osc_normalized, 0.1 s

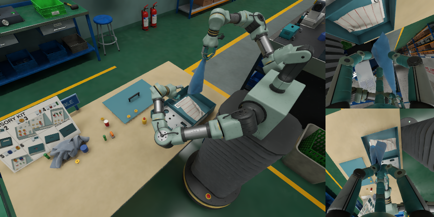R 462 -84 470, 0 -1 -100, -71 71 0, 0, tips 0 -8 149, 7 6 149, -3 5 146. L 495 107 266, -3 -84 -55, 99 4 -12, 45, tips 0 31 147, 26 -15 147, -26 -15 147. Base. Camera 18 794 1062, 42 -48 -77, -70 -71 5

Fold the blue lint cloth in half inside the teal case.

[-0.001, -0.003, -0.001, -0.001, 0.001, 0.100, 0.93, 0.000, 0.000, 0.000, 0.000, 0.000, 0.000, 0.000, 0.000, 0.000, 0.001, -0.012, -0.003, -0.008, 0.045, 0.023, 0.37, 0.000, 0.000, 0.000, 0.000, 0.000, 0.000, 0.000, 0.000, 0.000, 0.000, 0.000, 0.000]
